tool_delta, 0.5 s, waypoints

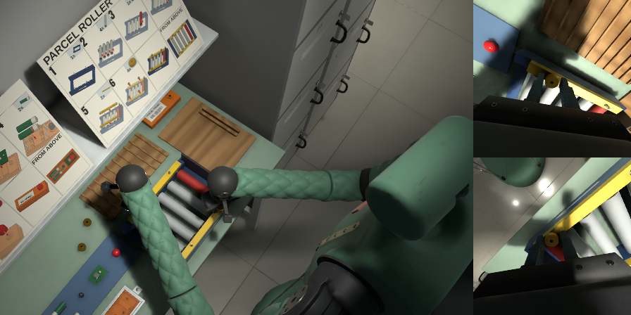R 34 1660 605, -1 100 1, -90 0 -43, 31. L -218 1659 602, -1 100 -1, 33 1 94, 31. Base. Camera 1742, 5 90 42, 100 -5 0

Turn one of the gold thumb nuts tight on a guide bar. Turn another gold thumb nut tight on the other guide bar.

R499500499500502372499 L500500500501501372500 B500500500
